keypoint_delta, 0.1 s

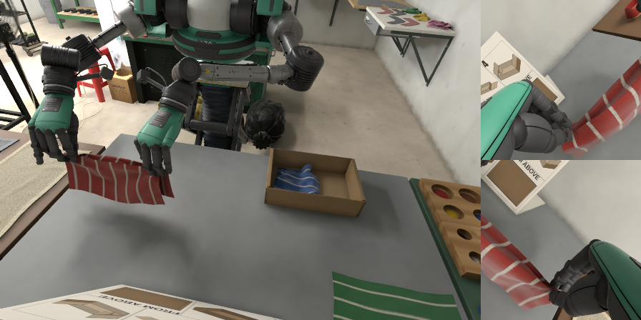R -374 411 480, 0 99 -14, 8 -14 -99, 0, tips 15 37 125, 21 52 126, 4 52 126, -12 47 121, -28 90 109. L -173 408 444, -6 99 -13, 40 14 90, 0, tips 15 -39 126, 21 -52 126, 4 -52 126, -12 -47 122, -27 -49 110. Base. Camera 1357, 3 65 76, 100 -5 0

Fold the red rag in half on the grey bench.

R500513509501499492501498493t501517494i499489496m500495498r500500500l500500500 L503514508497499492497498493t502480493i499511496m501505498r500499500l500500500 B500500500
